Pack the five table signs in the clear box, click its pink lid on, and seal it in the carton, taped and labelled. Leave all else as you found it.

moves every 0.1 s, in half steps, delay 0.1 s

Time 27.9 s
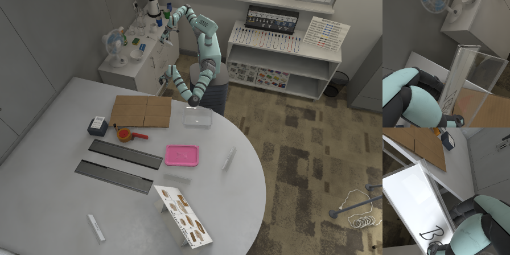C555 R436861743486598515428500431027t513517604i518558606m503557605e486829820 L443878624496598480584493446025t513480604i518441605m504443605e506863567

B480498510
B487499506
hold
B499503505
B498511515
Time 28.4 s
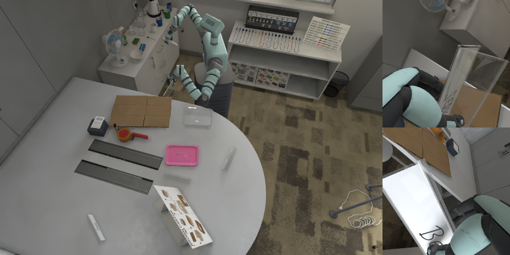C555 R443861742486598514429500429027t513517604i518558606m503557605e490829820 L453878624496598480586493449025t513480604i518441605m504443605e516863567

B496519526
B495526537
B493533547
B490539555
B489544563
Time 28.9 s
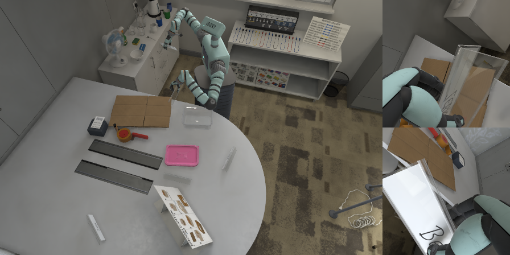C555 R442862715484598512440500420027t513517604i518558606m503557605e477829795 L468878599500598480592492461025t513480604i518441605m504443605e543863550

B488548569
B487551573
B486553576
B486554576
B487554575
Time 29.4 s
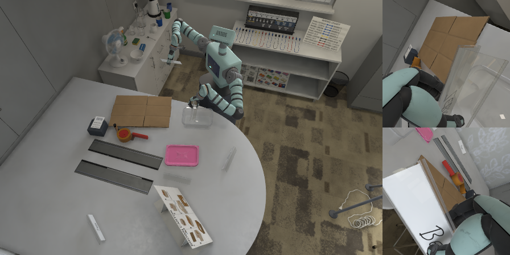C555 R453862662482598507464500407027t513517604i518558606m503557605e466829748 L510878557505598481599492487025t513480604i518441605m504443605e597863531

B487551572
B487548568
B489543562
Ri499489497 B491538555
B492532546
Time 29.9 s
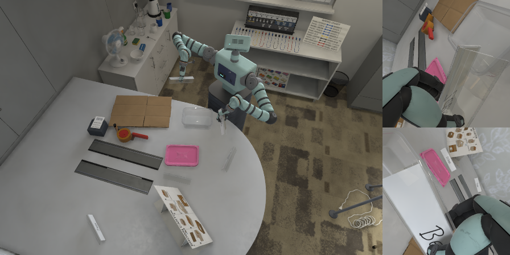C555 R477861618480598503487501401027t513517604i518558606m503557605e466829711 L557879531509598483599493512025t513480604i518441605m504443605e640863527

B494525536
B497517524
B498510513
hold
hold
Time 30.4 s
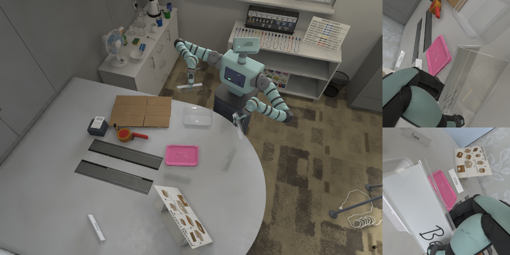C555 R491861600480598501500501400027t513517604i518558606m503557605e469829691 L582879523511598484597493524025t513480604i518441605m504443605e664863528

hold
hold
hold
hold
hold
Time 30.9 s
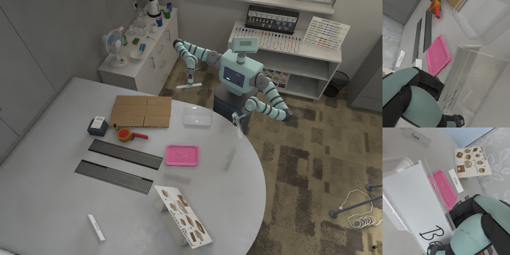C555 R490862601480598500500500400027t513517604i518558605m503557605e469829690 L580878524512598483597493524025t513480604i518441605m504443605e665863528

hold
hold
Lm501505498
R497500505 L491498507498506500500
R493504507 L474500516496522501500
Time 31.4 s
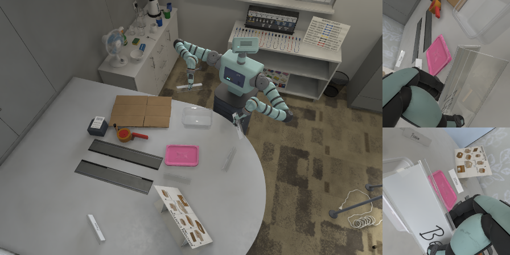C555 R490862601480598500500500400027t513517604i518558606m503557605e469829691 L580878523511598483597493523025t513480604i518441605m504443605e664864528

R489506508 L461502522494532501500
R487508508 L455504524494536501500
R485508510 L455504524494536501500
R485508510 L455504524494536499500e447530493
R487508510 L457502524494536501500
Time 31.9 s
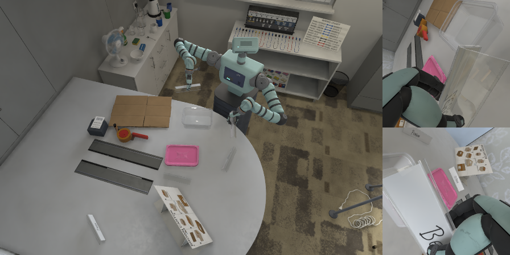C555 R486865602480598500500500400027t513517604i518558605m503557605e471829695 L568880529505597476599493492025t513480604i518442605m504443605e651871525

R487508510 L457504524494536501500
R487508510 L457504522494536501500
R487508508 L457504522494534501500
R487508508 L457504524494534501500
R487508508 L459504524494536501500e446520505
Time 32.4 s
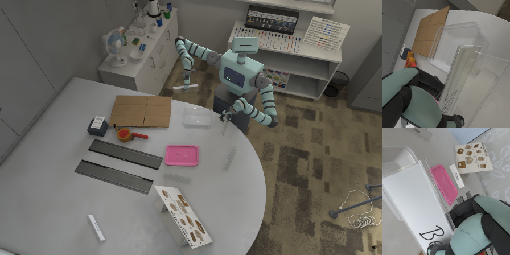C555 R483867604480598500500500400027t513517604i518558605m503557605e472829698 L556882534497596471592491463025t513480604i518442605m504443605e639875525

R489508510 L459502524494536501500
R489508510 L457504522494536501500
R487506508 L457504522494536501500
R487508508 L459504522494536501500
R489508508 L459502522494534503500
